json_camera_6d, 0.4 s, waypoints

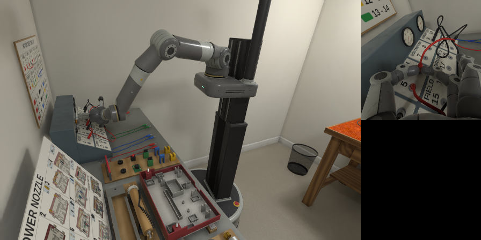R -533 -13 1102, -80 8 59, 60 5 80, 4, tips 0 -16 159, 30 94 176, 0 11 161, -30 94 176. Base. Camera 609, 6 -90 -43
{"arm": {"position": [-0.533, -0.013, 1.102], "rotation": [-0.033, -0.996, 0.087, 0.596, 0.051, 0.801], "gripper": 0.004, "thumb": [0.000, -0.016, 0.159], "index": [0.030, 0.094, 0.176], "middle": [0.000, 0.011, 0.161], "ring": [-0.030, 0.094, 0.176]}, "base": [0.000, 0.000, 0.000]}

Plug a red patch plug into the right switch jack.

{"arm": {"position": [-0.534, -0.010, 1.105], "rotation": [-0.034, -0.996, 0.087, 0.597, 0.050, 0.801], "gripper": 0.000, "thumb": [0.000, -0.001, 0.149], "index": [0.030, 0.096, 0.176], "middle": [0.000, -0.013, 0.145], "ring": [-0.030, 0.096, 0.176]}, "base": [0.000, 0.000, 0.000]}
